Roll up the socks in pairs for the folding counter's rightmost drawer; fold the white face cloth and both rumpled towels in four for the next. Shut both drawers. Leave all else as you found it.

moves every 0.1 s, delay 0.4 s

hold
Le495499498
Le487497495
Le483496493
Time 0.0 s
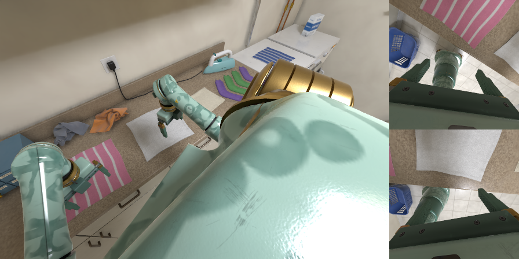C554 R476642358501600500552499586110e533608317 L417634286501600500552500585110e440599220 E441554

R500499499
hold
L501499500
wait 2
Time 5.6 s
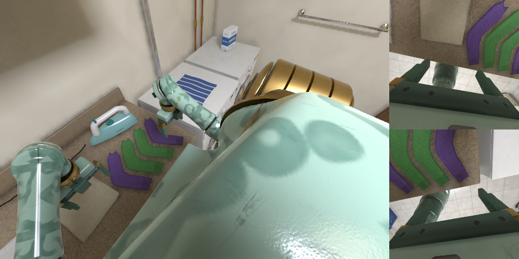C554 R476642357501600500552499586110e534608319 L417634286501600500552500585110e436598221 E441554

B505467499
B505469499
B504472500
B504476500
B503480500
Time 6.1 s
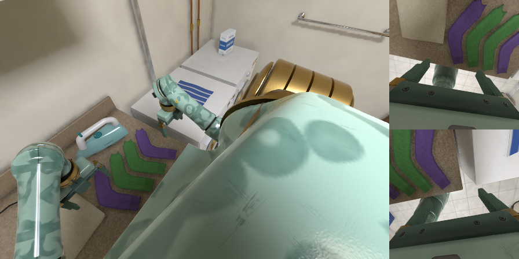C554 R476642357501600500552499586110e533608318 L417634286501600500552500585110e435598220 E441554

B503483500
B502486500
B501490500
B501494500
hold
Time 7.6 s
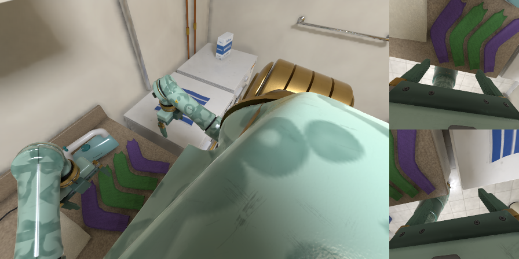C554 R477642358501600500552499585110e533608317 L417634286501600500553500585110e435598219 E441554

E643511
E638510
E618508
E587506
E551504
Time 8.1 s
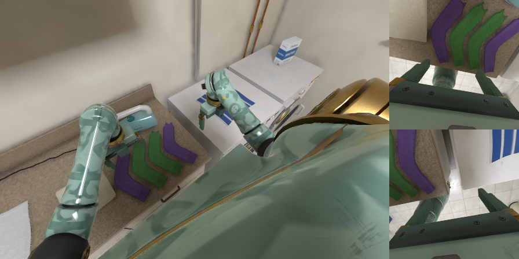C556 R539641354501600500586499550110e570607291 L453633319500600499587500550110e436597251 E469556

hold
hold
hold
hold
hold
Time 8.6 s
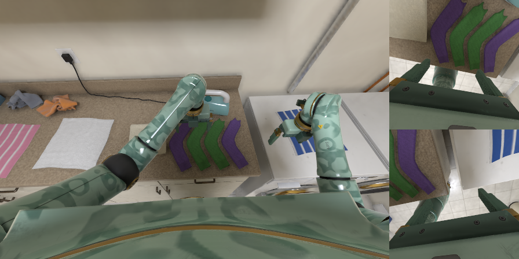C558 R595640318501600500600499501110e590606249 L502633331500600499600500501110e455596280 E499558

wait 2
R501500500500499499500
R503502500500497498500
R506503500501494496500
R508505500501491493500
R510506500501488491500
R513507501501485489500
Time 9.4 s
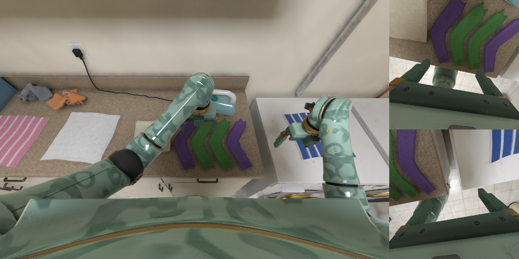C559 R597641317502600500600498501110e591606248 L504633331500600499600500499110e455596281 E500558

R515507502502482487500
R516507503502479485500
R516506505501476483500e502501488
R515505508501472481500
R514504510501469480500
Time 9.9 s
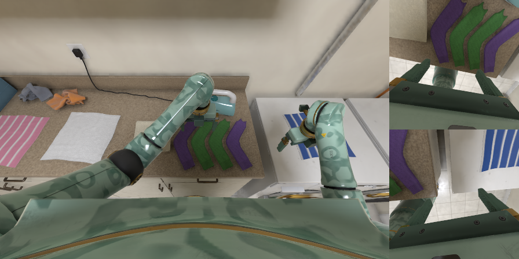C559 R603644317518598504595481525110e590607245 L504633331500600499600500499110e455596281 E500558

R511503512500467479500
R506501515500465477500e499501484
R500500517500462475500e498502483
R492498519499459474500e498501482
R485497520499457473500e500500481
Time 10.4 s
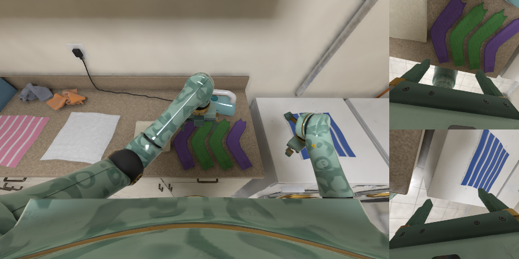C559 R610647322544587521560454566110e591607239 L504632331500600499600500499110e455596281 E500558

R479495521499455471500e501499482
R476495523497453467500e505497485
R473495523496450462500e508495489
R467497521497449458500e511494490
R458495519500448457500e512494492
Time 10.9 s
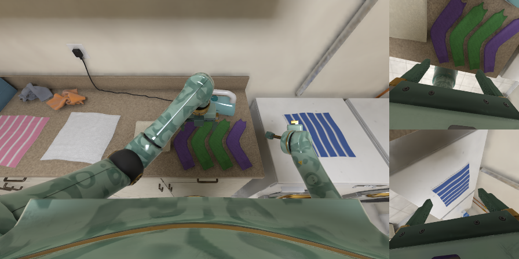C559 R605646332551565557476448582110e591607230 L504632331500600499600500499110e455596281 E500558

R450481522506450458500e512494499
R443461528514452460500e513494508
R437449528520453460500e513494515
R433452519522453460500e513493517
R432462505522454460500
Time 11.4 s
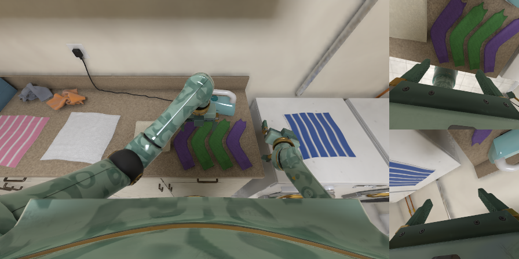C559 R586642344520537590402501522110e595605227 L504632331500600499600500499110e455596281 E500558

R435474491521455459500
R441487481520456459500
R450501473518457459500
R462513468517458459500e511491516
R476522465516459460500e510491515
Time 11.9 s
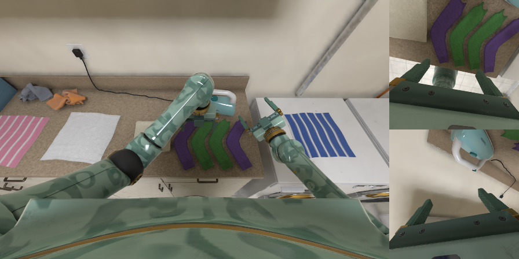C559 R553622350457512590439570462110e602601235 L504633331500600499600500499110e455596281 E500558

R489528465514461460500e510491515
R503532466512463461500e511489515
R515534469511465463500e510489514
R526532473509467465500e509489513
R535529478507470465500e509490512
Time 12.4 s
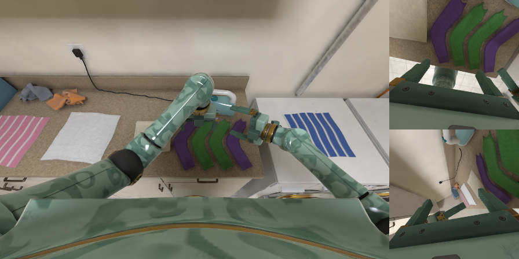C559 R535630334421539548531592476110e608597243 L504633331500600499600500499110e455596281 E500558

R541525482505472467500e508490512
R544521486504474469500e507491511
R546516491503477471500e506491510
R546511493501480473500e505492508
R544506496501482476500e504493507
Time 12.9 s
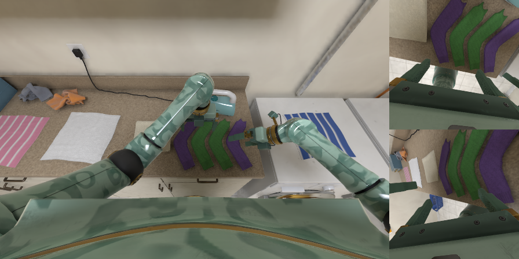C559 R549646320442580515581555522110e613591248 L504632331500600499600500499110e455596281 E500558

R540502498500485479500e504494506
R535499499500487482500e504494506
R530498500500490484500e503495505
R524497500500492487500e502496504
R518497501499495491500e501498503
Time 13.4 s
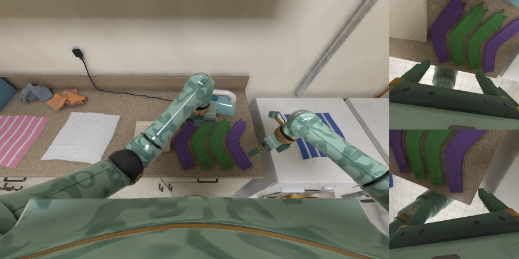C559 R572651317479598502583516553110e616587251 L504633331500600499600500499110e455596281 E500558

R511498500499497495500
R505499500500498497500
hold
hold
B501500500
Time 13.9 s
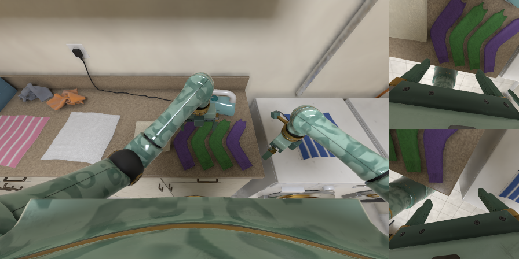C559 R584650317499600500577501564110e617586253 L504632331500600499600500499110e455596281 E500558

B505500501
B511500502
B516500502
B518500502
B515500502
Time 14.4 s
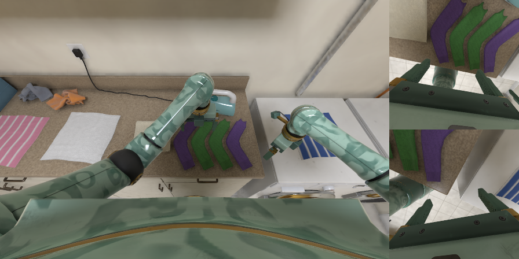C558 R584650317500600500576500565110e617586254 L504632331500600499600500499110e455596282 E500558

hold
hold
hold
hold
hold
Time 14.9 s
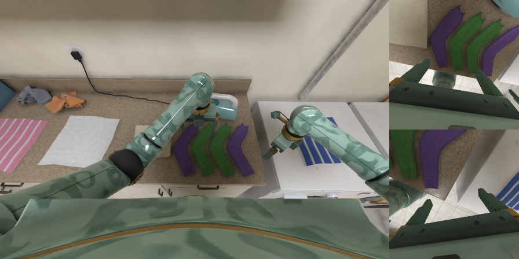C559 R584650316500600500576500564110e617585252 L504633331500600499600500499110e455596280 E500558

hold
hold
hold
hold
hold
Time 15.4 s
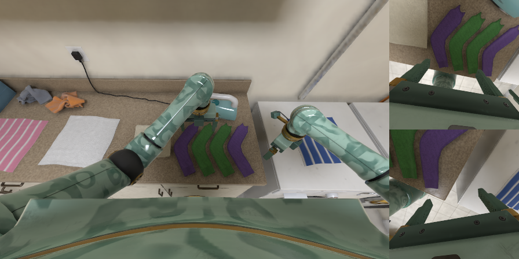C559 R584650316500600500576500564110e617585252 L504633331500600499600500499110e455596281 E500558

hold
R493498503500499500497 L499499498500503500497
R486496506500499500491 L498499495500505500491
R476493511501498501500 L496499493500509500500
R469491515501497501492 L495498492500512500492e489502500
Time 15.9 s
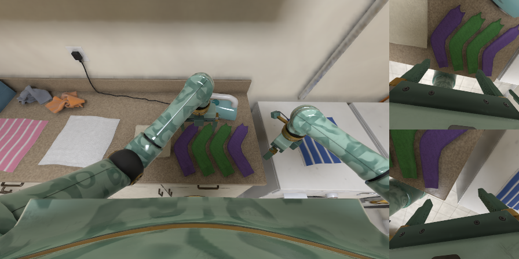C559 R584650317500600500576500564110e617586253 L504632331500600499600500499110e455596281 E500558

R464490519501497501500 L495498491500514500500e483500504
R461490520501497502493 L495498490500515500493e480499507
R460489520501497502500 L495498489500515500500e480498507
R460489519502496501492 L495497488500515500492e480496508
R460489520502496501500 L495497488499516500500e480495509
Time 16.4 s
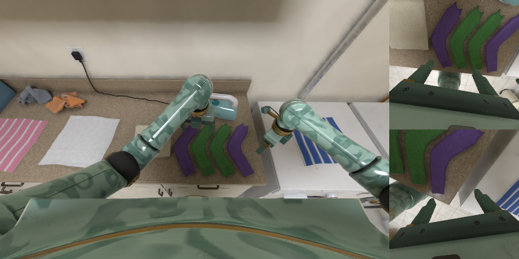C559 R572647323499600501574500567093e610589261 L502632328500600500598500482093e451597281 E500558

R461489519501497502493 L494498489499516500493e481494509
R461489520501497502500 L495498490500515500500e481493509
R460489520502496501493 L495497489500515500493e482492508
R460489520502496501500 L495497488499515500500e483492508
R460489519502497502492 L495497489499516500492e484492507
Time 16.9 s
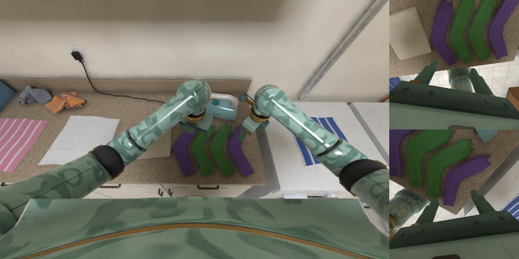C559 R551641334496600503570501572071e596592275 L499630322500600500589500455071e441595285 E500558

R461489519502497502500 L495498489500516500500e487495504
R460489519502496502493 L495498489500515500493e490499500
R460489520502496501500 L495498488499515500500e492501498
R461489520501497501492 L494498489499515500492
R461488520501497502500 L495497489500516500500e490497501
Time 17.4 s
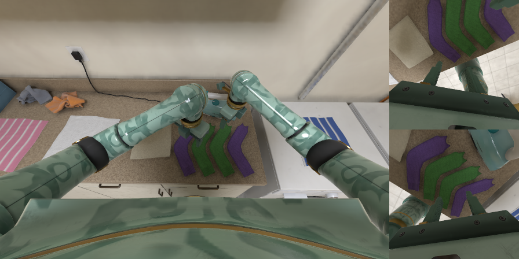C559 R530636345493600505565500576056e579590286 L497629316500600500573500432056e432592288 E500558

R461489519502497502494 L495497489500515500494e489493504
R463490518502497502500 L495497490500514500500e490495503
R466491516502497501497 L495498490500513500497
R473492513502497501500 L497499492500510500500
R481494509 L498499494500507501500
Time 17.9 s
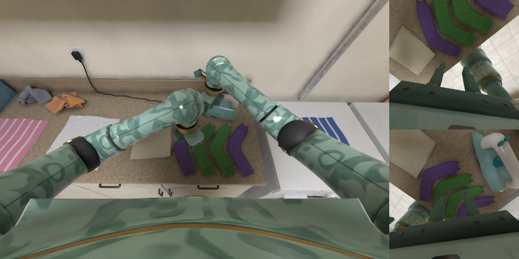C559 R510631356490599506560501580035e560583296 L494628311500600500551500414035e427591289 E500558

R491497505 L499499497500504501500
hold
hold
hold
hold
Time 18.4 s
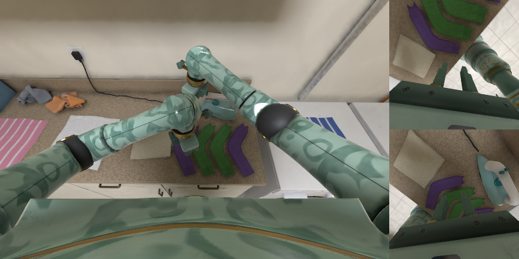C559 R498627362489599508557500582032e548575300 L492628307500600500537500407032e425591289 E500558

R500503500 L500503499e496496506
R501508500e499511499 L501508499e492492514
R501515500e498518498 L500514500e491494517
R500520500e498523498 L500519500e492499516
R499524500e498525498 L500525500e493504513
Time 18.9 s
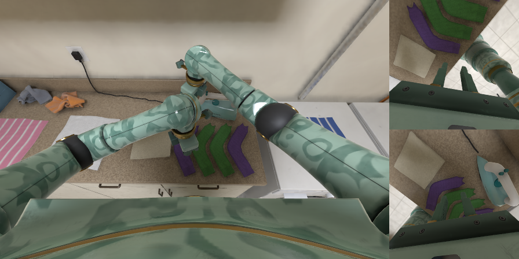C559 R497628362489599508557500582032e548575300 L492628307500600500537500407032e424590290 E500558

R499527499e498526498 L500528499e495508511
R500525499e499525499 L500524499e496510509
R500522500e500524500 L500521499e497511508
R501521500e500524500 L500520500e498512508
R500521500e500525500 L500521500e498513507
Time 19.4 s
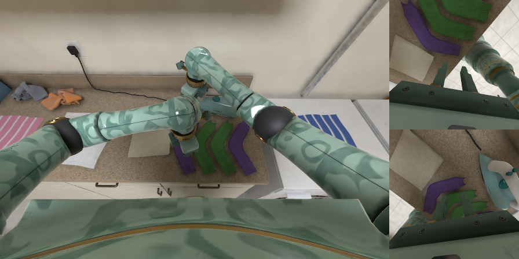C559 R497629361489599508557500582032e547577299 L492629307500600500537501407032e421580296 E500558

R500522499e500526500 L500522500e499513507
R500522499e500525500 L500522499e499514507
R500521500e500524500 L500521500e499513507
R500521500e500524500 L500521499e499514507
R500520500e500525500 L501520500e499513507
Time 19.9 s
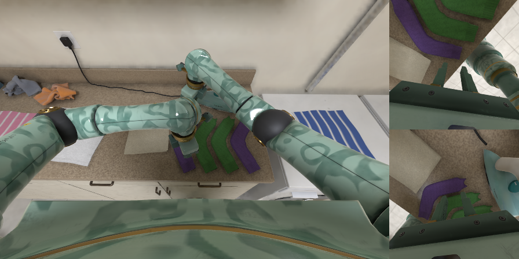C559 R497629360489599508557500582032e547578298 L492630306500600500537500407032e420575299 E500558

R500521500e500525500 L501521499e500513507
R500521499e500525500 L501520499e500513507
R500520499e500525500 L500520499e499512507
R501519500e500525501 L500520500e499510508
R500518500e500525501 L500518500e500508510
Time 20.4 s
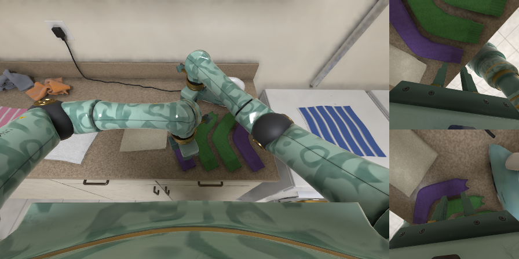C559 R498629359489599508557500582032e546580296 L492630304500600500537500407032e420571301 E500558

R500514500e500524501 L500513500e500505511
R500507499e499516500 L500507499e500499509
L500502499e500495505
Le500494502
hold
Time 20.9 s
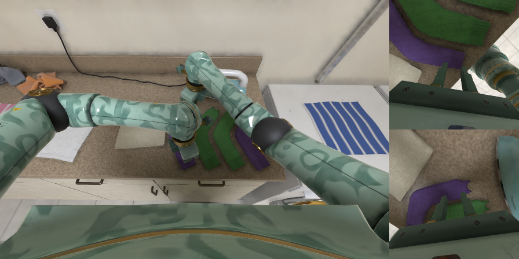C559 R498628356489599508557500582032e546582294 L492628302500600500537500407032e420565304 E500558

hold
hold
R499503500 L500503500
R499506500 L500507499
R498511501 L500512499
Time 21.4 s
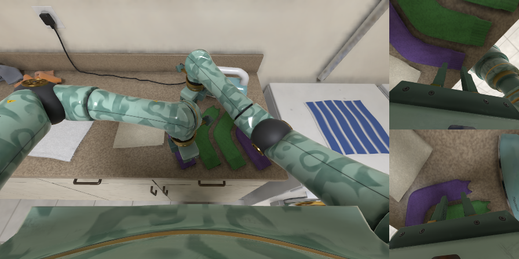C559 R498627356489599508557500582032e546582294 L492627301500600500537500407032e421562305 E500558

R497515501 L500515500
R497516501 L500516500
R498515501 L500516500
R498512500 L500513499
R499509500 L501509500
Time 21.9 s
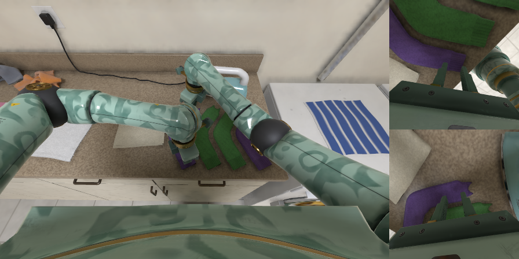C559 R497632357489599508557500582032e545582294 L492632302500600500537500407032e421565304 E500558

R499505500 L501504499
hold
hold
hold
L500500500
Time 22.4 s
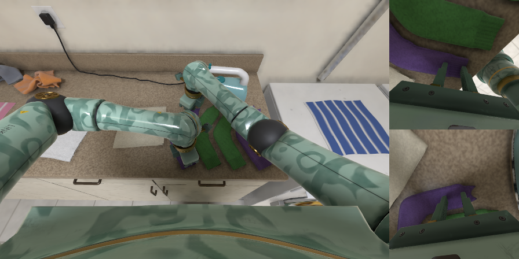C559 R496638357489599508557500582032e544582294 L492638302500600500537500407032e422569302 E500558

R500501500 L500501500
R500502500 L500502500
R500503500 L500502500
L500502500
R500502499 L500502499
R499502499 L500502499
R499503500 L500502499
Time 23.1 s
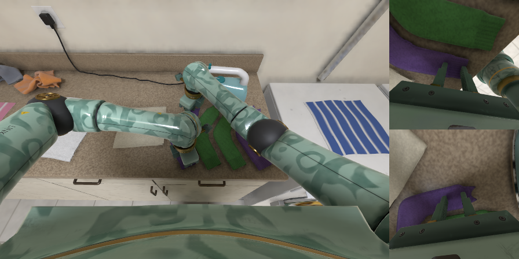C559 R496638357489599508557500582032e544582294 L492638302500600500537500407032e422569302 E500558

R499502500500500500494 L500502500500500500494
R500502500 L500502500
R500503499 L500502500
hold
R500502500500500500497 L500502500500500500497
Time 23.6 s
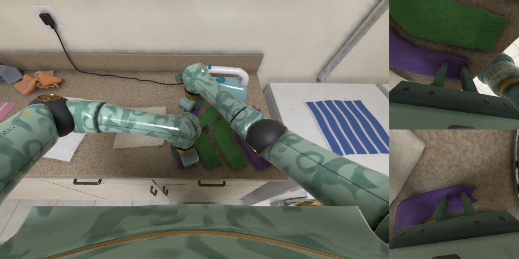C559 R496640357489599508557500582032e543582294 L492640302500600500537500407030e422570302 E500558

hold
hold
hold
R500503500500500500495 L500502500500500500495
hold
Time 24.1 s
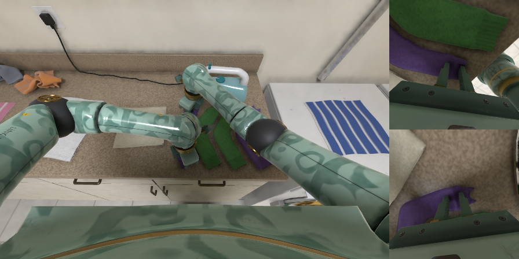C559 R495640357489599508557500582023e543581294 L493640302500600500537500407024e422570302 E500558

R501502499
hold
R501503500500500500496 L500502500500500500496
hold
hold
R500502500
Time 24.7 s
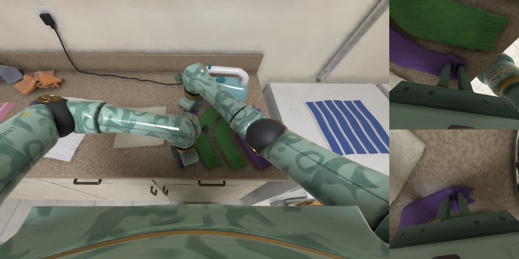C559 R495640357489599508557500582018e543582294 L493640302500600500537500407019e422570302 E500558

R500502499500500500496 L499502499500500500496
hold
R501503500
hold
R501502500500500500497 L500502500500500500497
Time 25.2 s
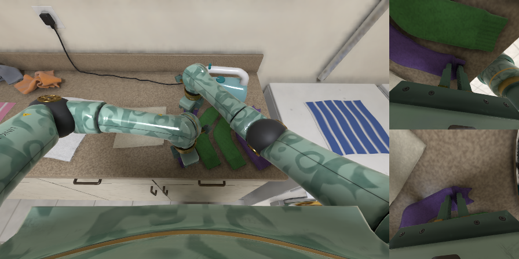C559 R495640357488599508557500582010e543582294 L493640302500600500537500407011e421570302 E500558

hold
R501503500500500500503
L500502500500500500503
R501502500500500500497 L500502500500500500497
R501502500500500500497 L500502499500500500497
hold
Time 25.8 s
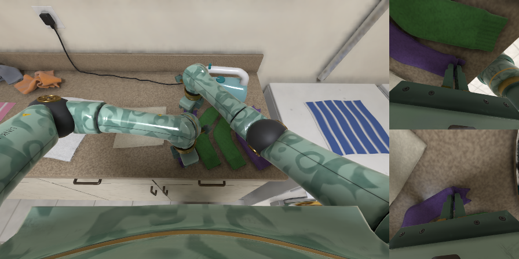C559 R495640357488599508556500583006e543582294 L493640302500600500537500407007e421570302 E500558

R501503499500501499503 L499502499500500500503
R501503499499501499495 L499502499499500500495
R501503500499500500500
L500502500
R501502500
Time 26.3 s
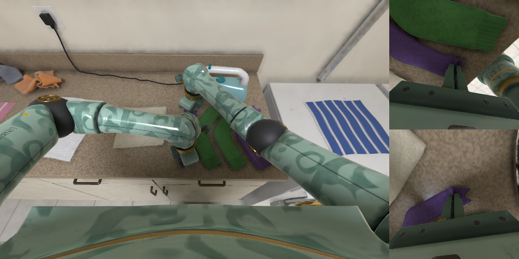C559 R495640357488599508556500583004e543582294 L493640302500600500537500407006e421570302 E500558

hold
hold
hold
hold
hold
hold
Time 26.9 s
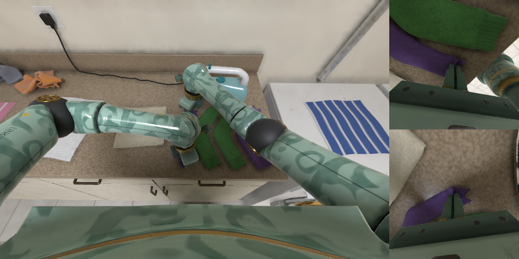C559 R495640357488599508557500582003e543581294 L493640302500600500537499407003e421570302 E500558

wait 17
R501499500 L500498499
R502495499 L500494499
R502488499 L501487499
R502482499 L502482499
R502478499 L502479499
R503478499 L502478499
R504478500 L503477499
R505478499 L505477499
R507478499 L508478499
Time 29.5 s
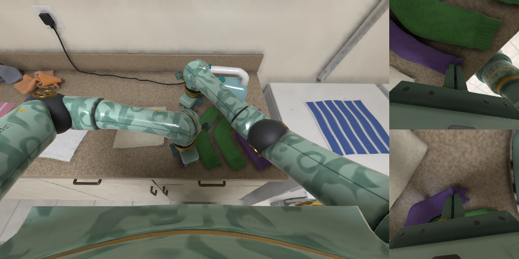C559 R496634357488599508557500582003e545582294 L493634301500600500537500407003e421566304 E500558

R509479499 L510480499
R510481500 L510481500
R510484499 L509483500
R508487499 L508487499
R505491499 L506491499
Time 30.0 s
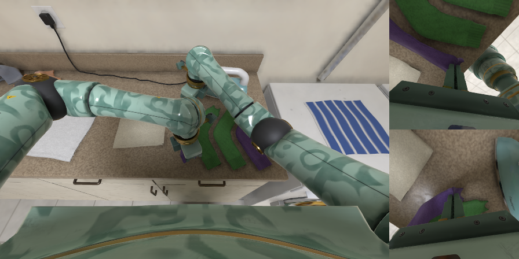C559 R499623357488599508557500582003e547581295 L496622301500600500537499407003e424557307 E500558

R502495500 L503495499
R501498500
hold
hold
hold
